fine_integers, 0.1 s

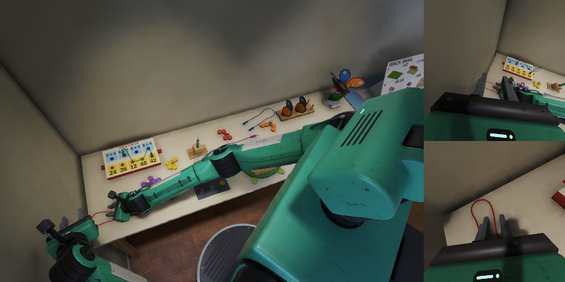R 662 237 15, 61 44 -66, 59 -81 0, 23. L 581 323 356, 75 -28 -59, -35 -94 1, 35. Base. Camera 181 268 1108, 27 -46 -85, -80 -60 6
66160,23743,1543,-25237,-8209,-11373,2331,58057,32284,35559,26240,-4626,13239,3499,0,0,0

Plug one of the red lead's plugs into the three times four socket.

66170,23755,1348,-25270,-8222,-11332,2362,58099,32304,35549,26243,-4629,13235,3499,3,3,2
